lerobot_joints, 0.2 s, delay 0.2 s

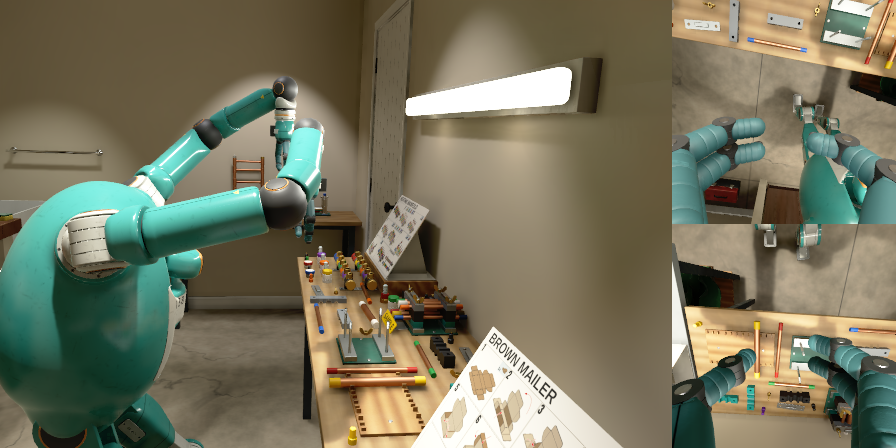R joints 106 35 -52 85 100 -114 -14, 437 -24 357, 0 0 -100, 0 100 0, 48, tips 0 -35 146, 12 30 147, -12 30 147. L joints 130 76 -83 83 -60 114 -50, 426 292 475, 0 0 -100, 0 -100 0, 34, tips 0 28 130, 12 -23 131, -12 -23 131. Torso joints 477. Base. Camera 231 -1191 607, 23 96 -19, 97 -23 3
{"right_j1.pos": 106.4, "right_j2.pos": 35.5, "right_j3.pos": -52.2, "right_j4.pos": 85.0, "right_j5.pos": 100.0, "right_j6.pos": -113.9, "right_j7.pos": -13.6, "right_grip.pos": 38, "right_thumb_x.pos": 0.0, "right_thumb_y.pos": -35.0, "right_thumb_z.pos": 145.6, "right_index_x.pos": 11.5, "right_index_y.pos": 30.4, "right_index_z.pos": 146.7, "right_middle_x.pos": -11.5, "right_middle_y.pos": 30.4, "right_middle_z.pos": 146.7, "left_j1.pos": 130.3, "left_j2.pos": 76.1, "left_j3.pos": -83.1, "left_j4.pos": 83.2, "left_j5.pos": -60.4, "left_j6.pos": 114.2, "left_j7.pos": -49.6, "left_grip.pos": 27, "left_thumb_x.pos": 0.0, "left_thumb_y.pos": 27.6, "left_thumb_z.pos": 129.6, "left_index_x.pos": 11.5, "left_index_y.pos": -23.3, "left_index_z.pos": 130.8, "left_middle_x.pos": -11.5, "left_middle_y.pos": -23.3, "left_middle_z.pos": 130.8, "t1.pos": 476.7, "forward.pos": 0.0, "left.pos": 0.0, "turn_left.pos": 0.0}

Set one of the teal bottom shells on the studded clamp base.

{"right_j1.pos": 106.4, "right_j2.pos": 35.4, "right_j3.pos": -52.2, "right_j4.pos": 85.0, "right_j5.pos": 100.0, "right_j6.pos": -114.0, "right_j7.pos": -13.6, "right_grip.pos": 37, "right_thumb_x.pos": 0.0, "right_thumb_y.pos": -32.0, "right_thumb_z.pos": 145.6, "right_index_x.pos": 11.5, "right_index_y.pos": 31.4, "right_index_z.pos": 146.7, "right_middle_x.pos": -11.5, "right_middle_y.pos": 31.4, "right_middle_z.pos": 146.7, "left_j1.pos": 130.3, "left_j2.pos": 76.1, "left_j3.pos": -83.1, "left_j4.pos": 83.2, "left_j5.pos": -60.4, "left_j6.pos": 114.3, "left_j7.pos": -49.6, "left_grip.pos": 24, "left_thumb_x.pos": 0.0, "left_thumb_y.pos": 23.6, "left_thumb_z.pos": 129.6, "left_index_x.pos": 11.5, "left_index_y.pos": -23.0, "left_index_z.pos": 130.8, "left_middle_x.pos": -11.5, "left_middle_y.pos": -23.0, "left_middle_z.pos": 130.8, "t1.pos": 476.7, "forward.pos": 115.0, "left.pos": 44.6, "turn_left.pos": 0.5}
